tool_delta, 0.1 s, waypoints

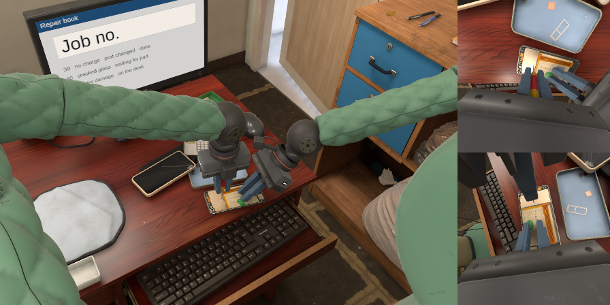R 73 803 650, -64 74 -22, -33 0 95, 13. L 15 766 639, 0 100 1, 94 0 33, 13. Base. Camera 824, 3 71 70, 100 -4 0

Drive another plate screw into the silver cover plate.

R496499504501499499500 L500500500501500470487 B500500500
